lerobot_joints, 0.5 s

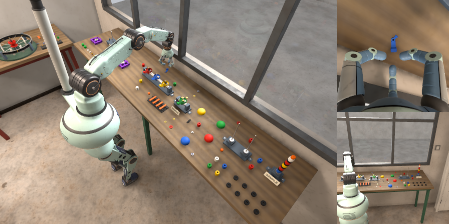R joints -12 67 44 -2 63 -76, 665 149 54, 1 0 -100, 3 100 0, 32, tips 0 -24 133, 21 12 132, -21 12 133. Torso joints 301. Base. Camera -192 -851 1021, 42 49 -76, 76 -65 0
{"j1.pos": -12.3, "j2.pos": 66.6, "j3.pos": 43.8, "j4.pos": -1.5, "j5.pos": 63.0, "j6.pos": -75.5, "grip.pos": 23, "thumb_x.pos": 0.0, "thumb_y.pos": -24.2, "thumb_z.pos": 132.8, "index_x.pos": 20.9, "index_y.pos": 12.4, "index_z.pos": 132.3, "middle_x.pos": -20.9, "middle_y.pos": 11.8, "middle_z.pos": 132.6, "t1.pos": 300.7, "forward.pos": 0.0, "left.pos": 0.0, "turn_left.pos": 0.0}

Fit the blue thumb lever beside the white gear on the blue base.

{"j1.pos": -12.4, "j2.pos": 72.0, "j3.pos": 41.0, "j4.pos": -1.5, "j5.pos": 60.5, "j6.pos": -78.0, "grip.pos": 23, "thumb_x.pos": 0.0, "thumb_y.pos": -24.1, "thumb_z.pos": 132.8, "index_x.pos": 21.0, "index_y.pos": 12.5, "index_z.pos": 132.2, "middle_x.pos": -20.5, "middle_y.pos": 11.5, "middle_z.pos": 132.5, "t1.pos": 300.7, "forward.pos": 0.0, "left.pos": -0.2, "turn_left.pos": 0.0}
